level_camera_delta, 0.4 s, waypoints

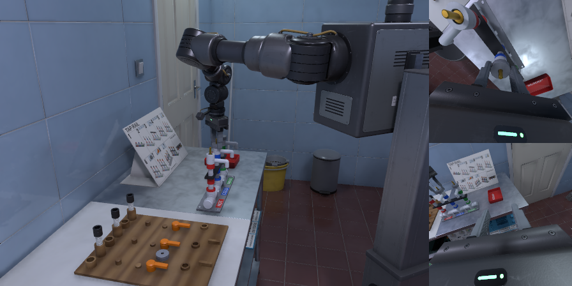R 471 388 1533, -86 35 37, 39 0 92, 48. L 5 460 1308, 0 100 0, -48 0 88, 40. Camera 682, 0 33 94, 100 1 0

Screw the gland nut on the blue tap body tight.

R500499500 L500500499500608500461
